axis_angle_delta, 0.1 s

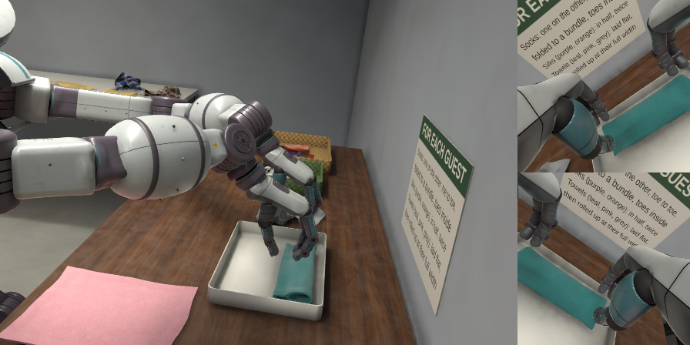R 945 -86 914, 9 -1 -100, 100 5 8, 28, tips 21 34 153, 30 83 155, 6 82 154. L 949 94 915, 8 -1 -100, -99 9 -9, 28, tips 21 -33 153, 30 -82 155, 5 -83 155. Base. Camera 967 -1011 1402, -10 94 -33, 99 13 9

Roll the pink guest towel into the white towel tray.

right position: -0.3 -3.9 -0.2; rotation: 0.29 -0.96 -0.06 0.7; gripper: 2.0; thumb: 0.1 0.9 -0.2; index: 0.0 -0.6 -0.1; middle: 0.0 -0.3 -0.1
left position: -0.3 -3.9 -0.3; rotation: -0.20 -0.98 -0.01 0.6; gripper: 2.3; thumb: 0.0 -0.7 -0.2; index: 0.0 0.5 -0.1; middle: 0.0 0.4 -0.1
base: 0.0 0.0 0.0
